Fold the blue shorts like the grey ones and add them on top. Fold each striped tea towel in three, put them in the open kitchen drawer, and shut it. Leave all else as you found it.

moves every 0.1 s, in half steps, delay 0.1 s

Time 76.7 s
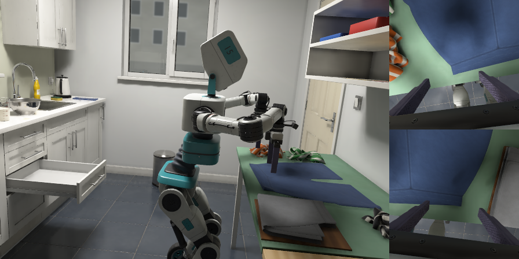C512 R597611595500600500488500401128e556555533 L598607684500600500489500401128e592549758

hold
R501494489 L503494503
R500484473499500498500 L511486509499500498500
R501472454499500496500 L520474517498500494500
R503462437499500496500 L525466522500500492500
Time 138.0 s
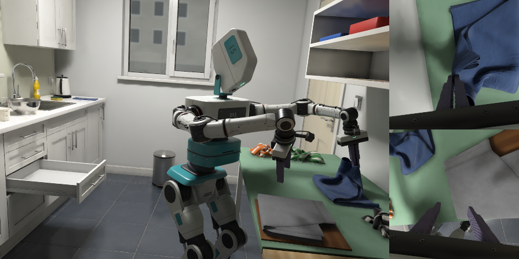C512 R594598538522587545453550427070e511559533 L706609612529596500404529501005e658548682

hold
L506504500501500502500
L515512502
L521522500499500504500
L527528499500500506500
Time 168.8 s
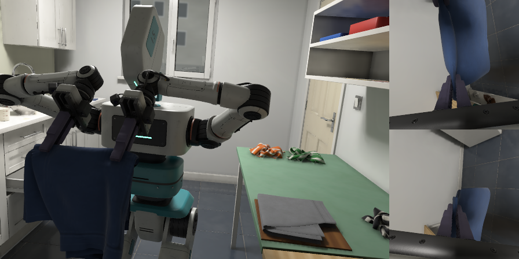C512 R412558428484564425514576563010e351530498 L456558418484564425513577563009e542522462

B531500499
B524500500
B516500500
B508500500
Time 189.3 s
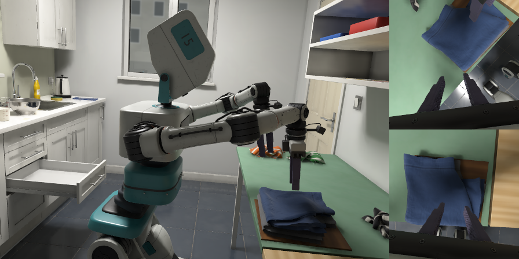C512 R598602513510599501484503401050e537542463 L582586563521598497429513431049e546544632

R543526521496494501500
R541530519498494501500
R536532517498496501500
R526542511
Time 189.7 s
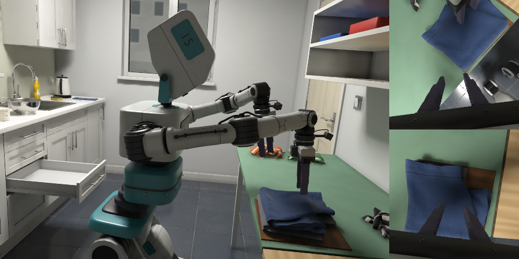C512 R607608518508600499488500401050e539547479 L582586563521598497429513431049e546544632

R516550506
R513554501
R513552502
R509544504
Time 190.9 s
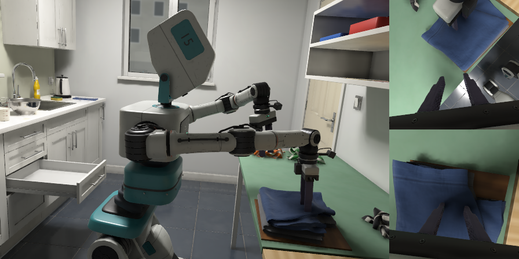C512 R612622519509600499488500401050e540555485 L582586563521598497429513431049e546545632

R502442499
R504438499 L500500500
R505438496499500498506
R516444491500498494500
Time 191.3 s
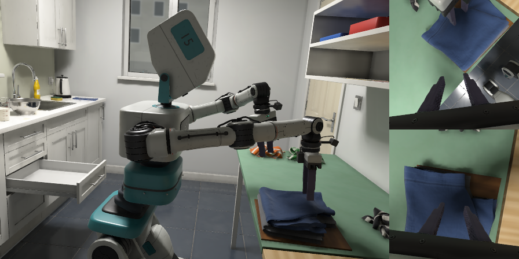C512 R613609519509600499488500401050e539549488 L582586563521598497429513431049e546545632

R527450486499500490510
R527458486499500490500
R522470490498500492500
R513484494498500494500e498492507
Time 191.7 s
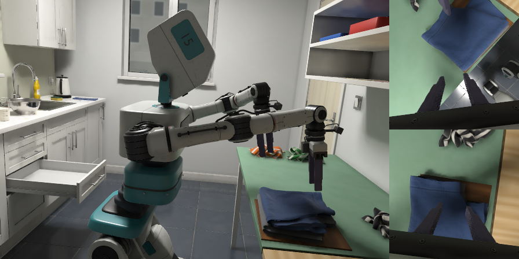C512 R618600516516599498489500401060e537546494 L582586563521598497429513431049e546545632

hold
R501500498
hold
L499502502500500500503
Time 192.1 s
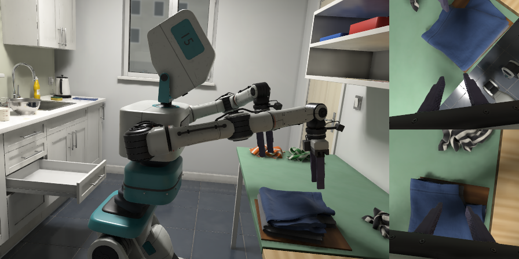C512 R619599516517598498489500401060e537545492 L582587563521598497429513431049e546544632

R502500501 L489508513500494500500
R504502501 L477516529499488502505
R503502503499500498500 L464524548497484503500
R504502501 L457528554497482503500
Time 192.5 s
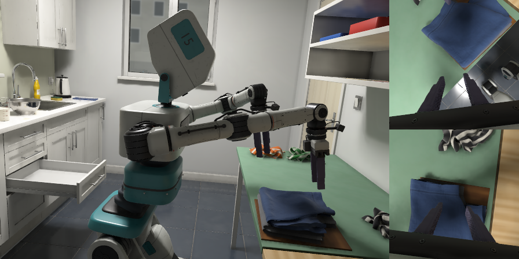C512 R619599516517598498489500401060e537546495 L577590569520598498434512426054e543547639

R502500499 L471518536499488502500
L489506512
hold
L501500498500500500500
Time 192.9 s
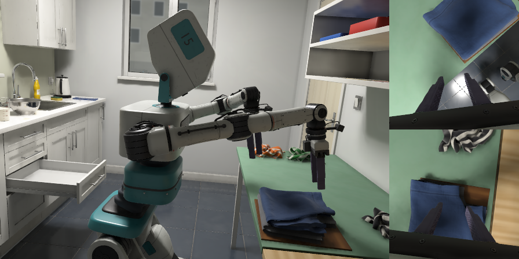C512 R620600516518598498489500401060e537546495 L573592573519598498438511422054e540548643

hold
L500500500
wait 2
B503500500
B513500500
B528500500
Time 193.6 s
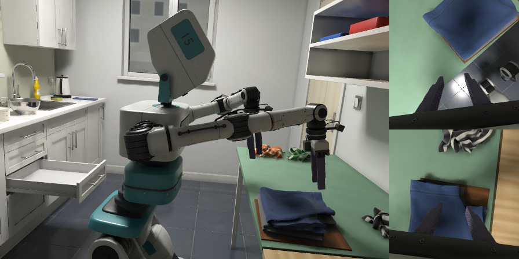C512 R620599516518598498489500401060e539546494 L574592573520598498438511422054e542548643

B542500500
B551500500
B557500500
R500500500 B559500500
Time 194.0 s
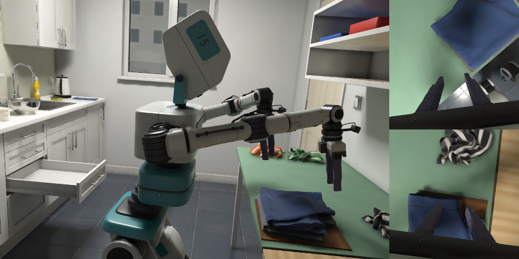C512 R639599513518598498489500401060e560546491 L593592571520598498438511422054e563548640

B558500500
B552500499
B542500499
B530500500
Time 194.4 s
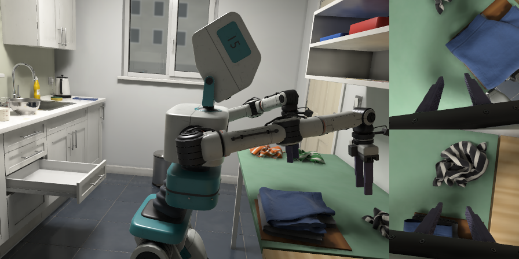C512 R663600510518598498489500401060e582546489 L617592567519598498438510422054e586548637

B516500501
hold
hold
hold
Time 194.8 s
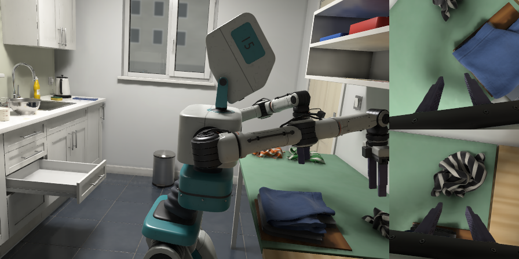C512 R669600509518598498489500401060e586546488 L623592566519598498438511422054e589548637

hold
hold
hold
hold
R492500494 L507502496500500500506
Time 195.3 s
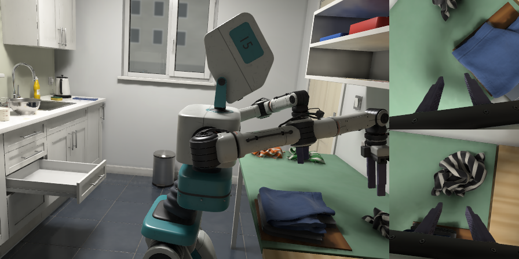C512 R669599509518598498489500401060e586546488 L623592566520598498438511422054e589548637

R480500489500502500500 L514504492
R475500484502504499500 L518506489
R463500481502504499500 L525508486498502501500
R449498473502506499500 L536512479
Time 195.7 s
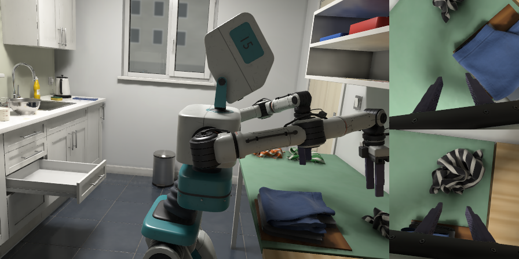C512 R665599507519598498487500401060e587542469 L626593565519598498438510422060e591549634

R436500464502506499500 L542514473
R428500458502508499500 L547514470498502501500
R423500458502508501500 L552516470
R423498458502508501500 L554516472498502499500
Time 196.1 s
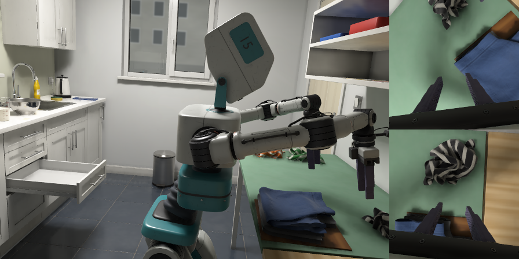C512 R651599499520598497481501402060e582537446 L635596559518598496437508423060e596551627

R423498458502508501500 L554516470498502499500
R423498458502508499500 L552516470
R425500457502510499500 L553518468498500501500
R425500457502510501500 L553520466496502499500e516500460
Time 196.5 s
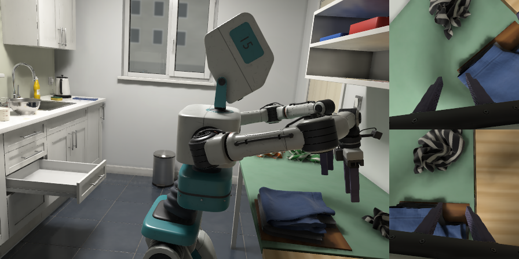C512 R634599490521598498475503403060e573536429 L647600552518598495436507423060e600552618

R428500458502510501500e452492443 L555526466
R432500459502510499500 L558536462497502497500
R436498458501510498500 L559546458497502497503
R438500458501512498500 L558550456495500497500
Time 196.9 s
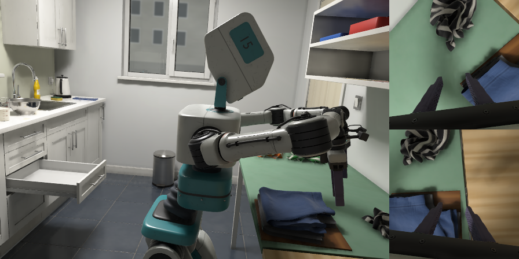C512 R619599480523597498468506405060e562535417 L659607544518598492435505424060e604554608

R438500460501512498500 L560548456495500497500
R437500462502512499500 L560548456497502497500
R441500463502510499500 L557546459497502497500
R451500468502508499500 L546538466
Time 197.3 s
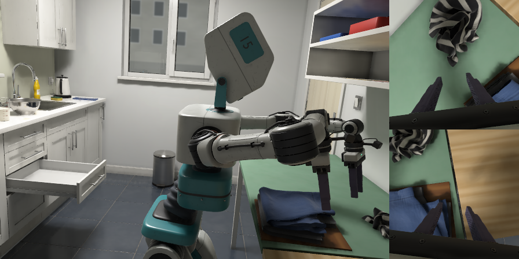C512 R605599472525597498460508409060e550538407 L672617535518598490434504425063e606559592

R464500477500506500500 L532528474
R483500490500504500500 L517514487
hold
R500500500
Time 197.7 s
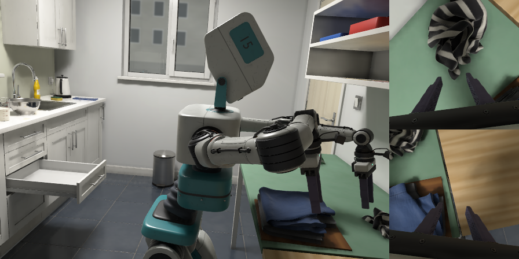C512 R599599468526596497457509410060e545539404 L678622531519598489434504425063e606561584

hold
L499502498
L502512499
L502524499
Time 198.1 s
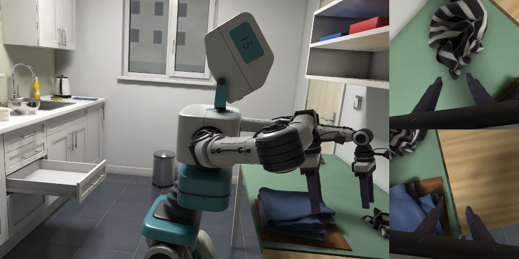C512 R599599468526597497456509410060e545539404 L678623531519597489434504425063e606562584

L502534499
L504542499
L504544499
L504542499
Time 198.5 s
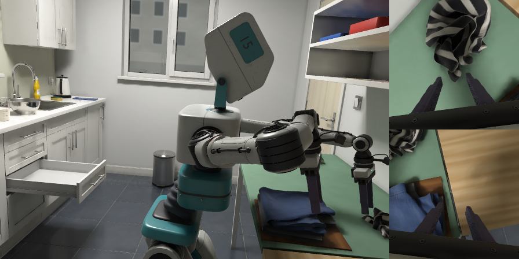C512 R599599468526597497456509410060e546539404 L679631531519598489434504425063e606566583

L504534501
L502524501
L500510500
hold
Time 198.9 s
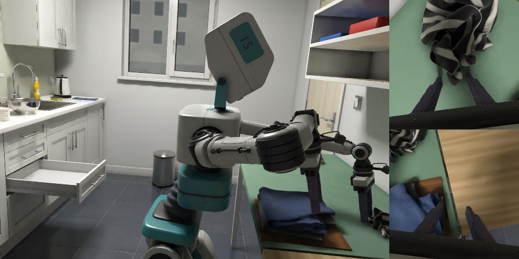C512 R599599468526597497456509410060e546539404 L679637531519598489434504425063e605569582

hold
L500500500500500500480
hold
hold
hold
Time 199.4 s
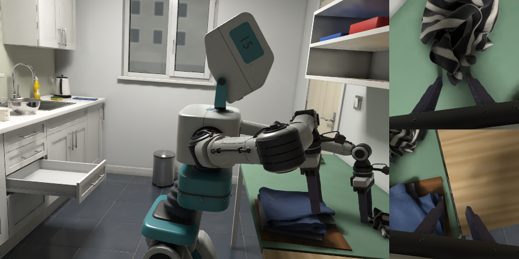C512 R599599468526597497457509410060e546539404 L679637531519597489434504425051e605569582

L500500500500500500479
hold
L500500500500500500497
L500500500500500500490
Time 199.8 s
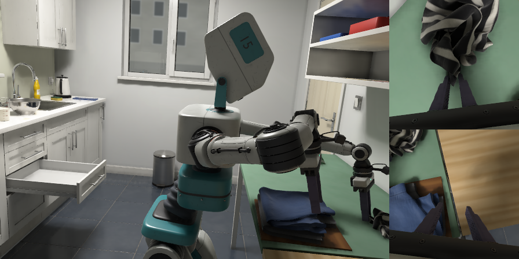C512 R599599468526597497456509410060e546539404 L679637531519597489434504425020e605569582

L500500500500500500490
L500500500500500500494
L500500500500500500495
hold
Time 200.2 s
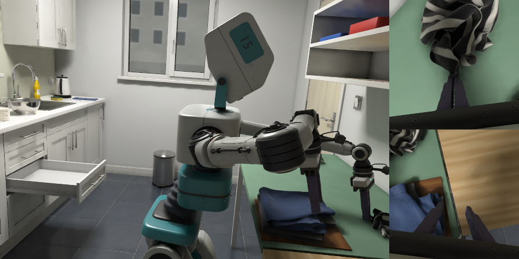C512 R599599468526597497456509410060e546539404 L679637531519597489434504425003e605569582

hold
hold
L500500500500500500490
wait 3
L501484504
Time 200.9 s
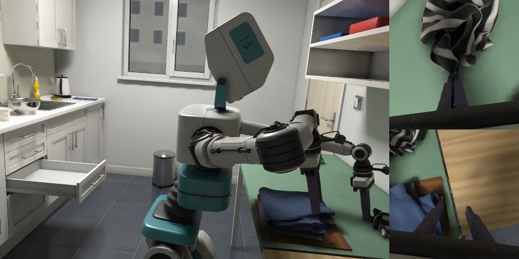C512 R599599468526597497456509410060e546539404 L679637531519597489434504425003e605569582

L502464508
L503444512
L505434517e501462516
L506436527498498499500
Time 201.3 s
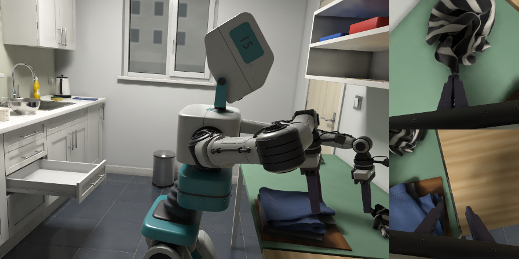C512 R599599468526597497457509410060e546539404 L680626533519597489434504425003e606563585

L509442537496492495500
L511450551495488491500
L510454557495486489500
L511456559495484489500
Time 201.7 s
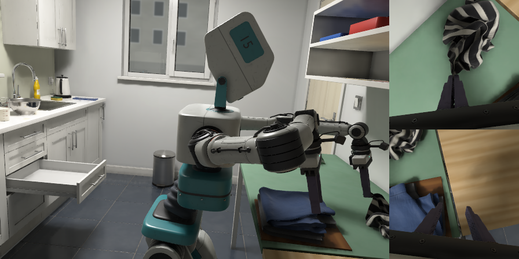C512 R599599468526597497457509410060e546539404 L682615543527596487441506420003e606559599

L511458559495484489500
L511458561495484489500e487482562
L511458561495484489500
L510460562495484491500
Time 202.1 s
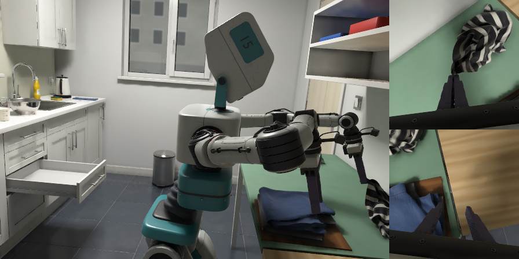C512 R599599468526597497457509410060e545539404 L684605557536592487452507413003e603556612

L506462563495484489500
L501472568495484489500
L498484571493486490500
L496488572493486490500
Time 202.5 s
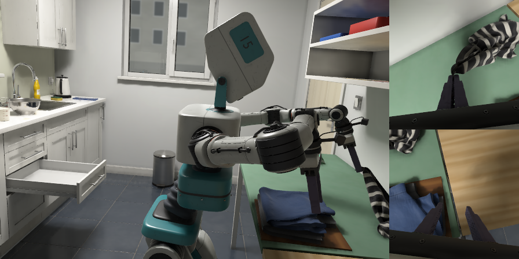C512 R599599468526597497457509410060e545539404 L685599571545588488463507408003e597556626

L494486573493486490500e464500562
L494486573495484491500
L494486573495484491500
L494488573493486490500
